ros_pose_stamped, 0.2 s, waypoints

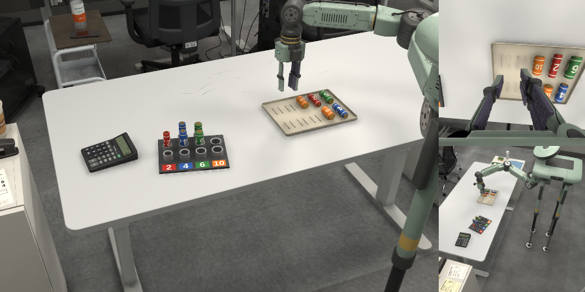R 774 141 107, -8 4 -100, 6 -100 -5, 33. Base. Camera -512 848 956, 75 -27 -61, -35 -94 -1
pose: {position: {x: 0.7740, y: 0.1411, z: 0.1074}, orientation: {x: -0.998, y: -0.031, z: 0.041, w: 0.023}}
gripper: {position: 0.0325}
base: {forward: 0.0000, left: 0.0000, turn_left: 0.000}

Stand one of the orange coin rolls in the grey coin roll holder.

pose: {position: {x: 0.7895, y: 0.1051, z: 0.0974}, orientation: {x: -0.993, y: -0.011, z: 0.114, w: 0.005}}
base: {forward: 0.0003, left: -0.0004, turn_left: 0.000}
